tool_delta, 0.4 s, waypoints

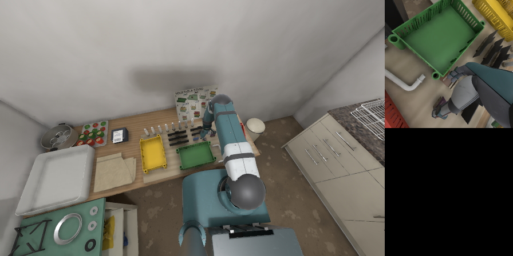R 146 997 546, 58 80 15, -77 60 -20, 83, tips 15 -2 124, 24 96 125, 6 96 125. Base. Head -4 58. Camera 1080, 0 84 54, 100 0 0

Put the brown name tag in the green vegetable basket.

R499514519500500500501t500501500i500500500m500500500 B500500500
